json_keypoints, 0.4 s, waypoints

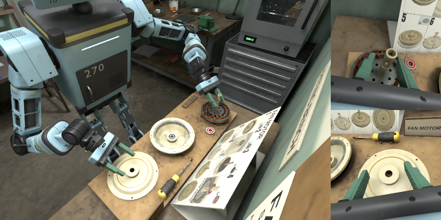R 459 -192 93, 73 35 -58, 42 -91 -1, 73. L 541 302 115, 81 -15 -57, -17 -99 1, 45. Base. Camera 807 -335 694, -50 51 -69, 73 69 -2
{"right": {"points": [371.2, -233.7, 162.7, 439.5, -149.8, 93.1, 479.1, -234.0, 92.5]}, "left": {"points": [444.5, 319.1, 183.9, 535.8, 269.9, 115.4, 547.0, 333.5, 115.0]}, "base": [0.0, 0.0, 0.000]}

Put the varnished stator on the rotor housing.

{"right": {"points": [371.2, -233.9, 163.5, 439.6, -149.9, 94.1, 479.2, -234.0, 93.5]}, "left": {"points": [451.0, 318.2, 179.7, 542.5, 269.0, 111.4, 553.6, 332.6, 111.0]}}
